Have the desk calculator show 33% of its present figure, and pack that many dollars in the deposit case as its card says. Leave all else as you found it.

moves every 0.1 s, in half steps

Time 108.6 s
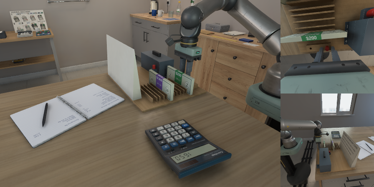C529 R546582429500600500454500589026e607511496

R500508500
hold
R500502500
R500500500500500498474
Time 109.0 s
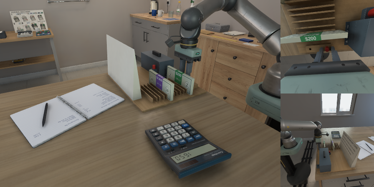C529 R546582429500600500454500589026e607512496

hold
hold
hold
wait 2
R500480500e504498502
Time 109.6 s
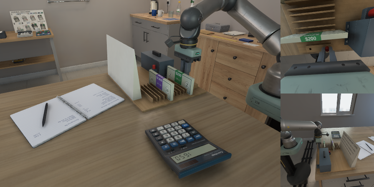C529 R546582429500600500454500589012e606512496

R500456502e510490498
R496440510e516482497
R489432522e518482499
R478440549e520490507
